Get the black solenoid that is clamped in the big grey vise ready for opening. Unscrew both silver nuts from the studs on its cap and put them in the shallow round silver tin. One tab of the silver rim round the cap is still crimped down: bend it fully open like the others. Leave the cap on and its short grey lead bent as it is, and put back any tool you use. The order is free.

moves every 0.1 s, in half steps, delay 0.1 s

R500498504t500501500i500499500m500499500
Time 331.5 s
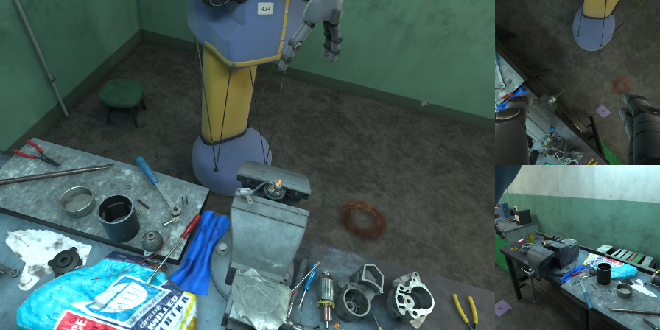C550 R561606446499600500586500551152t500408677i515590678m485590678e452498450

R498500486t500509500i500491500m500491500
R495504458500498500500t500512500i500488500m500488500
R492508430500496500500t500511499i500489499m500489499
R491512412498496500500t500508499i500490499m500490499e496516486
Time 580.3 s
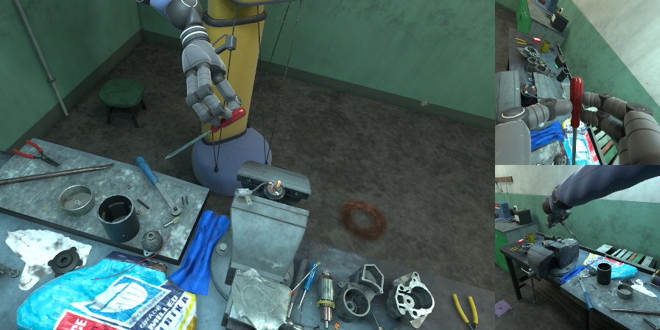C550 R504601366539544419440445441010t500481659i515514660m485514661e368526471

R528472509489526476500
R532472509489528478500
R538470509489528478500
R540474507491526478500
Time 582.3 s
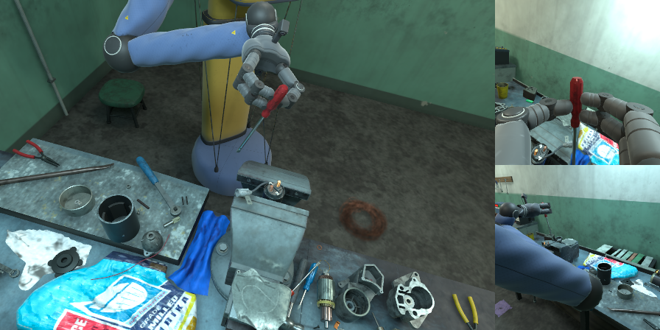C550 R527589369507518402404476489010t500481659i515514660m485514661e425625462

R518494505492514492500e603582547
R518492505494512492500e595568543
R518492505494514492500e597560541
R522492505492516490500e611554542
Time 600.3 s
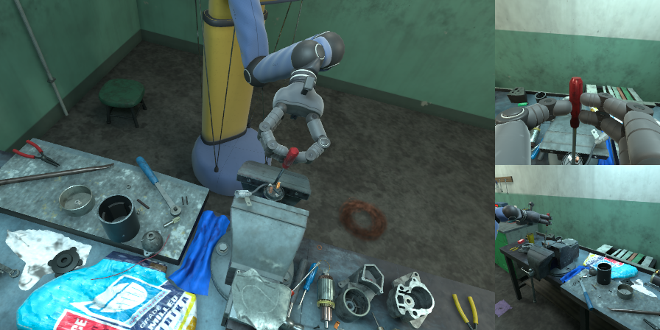C550 R537609350482536409402500519010t500480659i515513659m485513660e536655503

R505490518490500502500e473514517
R504492514494500502500
hold
hold
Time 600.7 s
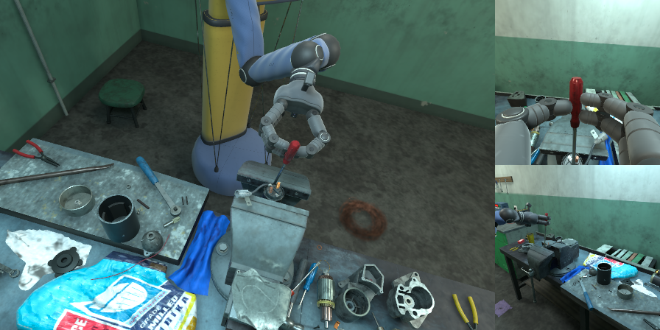C550 R538608353481531407402500520010t500481659i515513659m485513660e531658508

hold
R500498494504500498500
R498500486510500498500
R499500484512500498500i500485492
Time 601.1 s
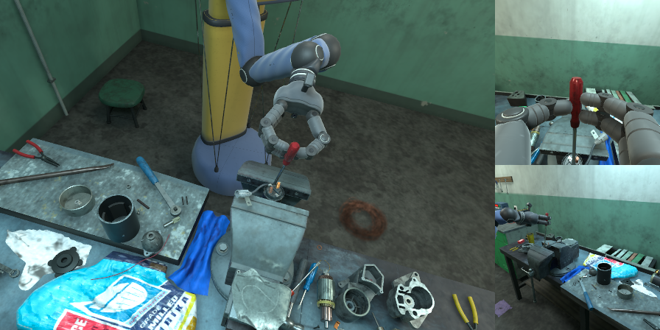C550 R538608351481533408402500520010t500481659i515513660m485513660e532658507

R498502488512500498500
R498500490510500496500
R498500490508500496500
R498500492508500498500
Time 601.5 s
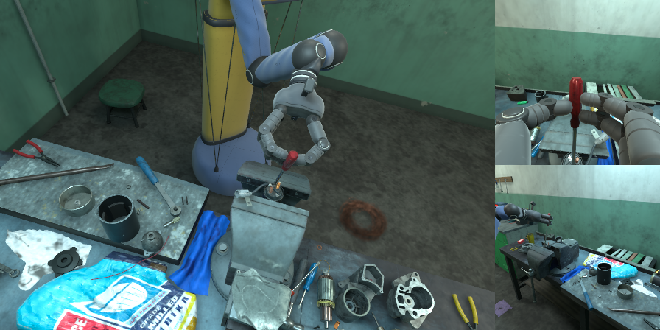C550 R537610348482541411402500520010t500481659i515513660m485513660e537654500

R498500494508500498500
R500502494508500498500
R500502494506500500500
R500500498504500500500
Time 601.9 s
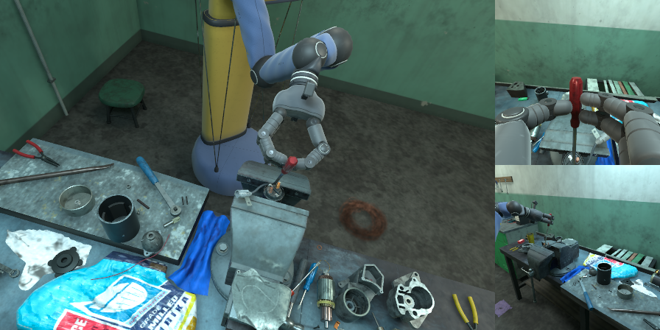C550 R537611346483546413402500519010t500481659i515513659m485513660e541650496

hold
hold
hold
R502498508496500500500
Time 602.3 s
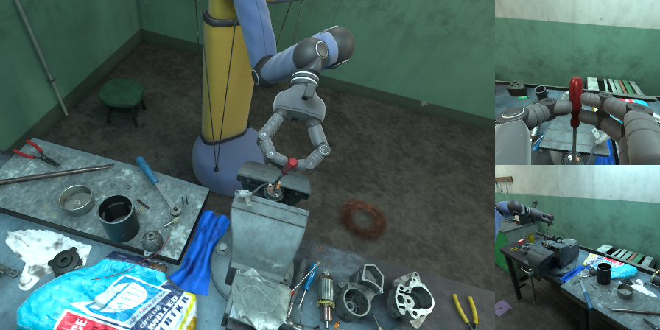C550 R537611345483547414402500519010t500481659i515513659m485513660e542649494

R502496512494500502500
R502496514492500502500
R504496514492500502500i500485491m500486492
R504496514494500502500
